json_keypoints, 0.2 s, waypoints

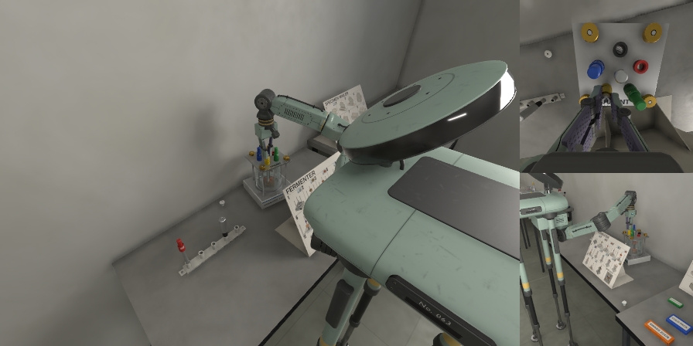R 698 -173 266, 0 0 -100, -20 -98 0, 13. Base. Camera 19 437 862, 61 -50 -61, -66 -75 -4
{"arm": {"points": [698.0, -172.2, 385.5, 701.2, -156.6, 265.5, 694.7, -189.0, 265.6]}, "base": [0.0, 0.0, 0.000]}

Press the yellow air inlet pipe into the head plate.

{"arm": {"points": [698.4, -171.0, 388.5, 700.5, -161.3, 268.5, 696.6, -181.4, 268.5]}, "base": [-0.2, 0.2, -0.001]}
